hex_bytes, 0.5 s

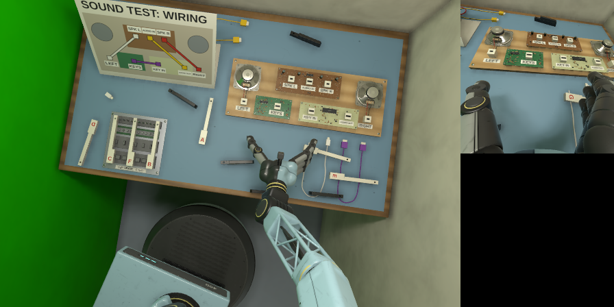R 163 1118 105, 17 63 76, 98 -7 -16, 152, tips 0 -104 169, 30 102 171, 0 102 171, -30 101 171. Base. Camera 1205, -1 100 7, 100 1 0

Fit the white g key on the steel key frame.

7C9DC28647C37257D9000800800800800800800800800800800800800800800800
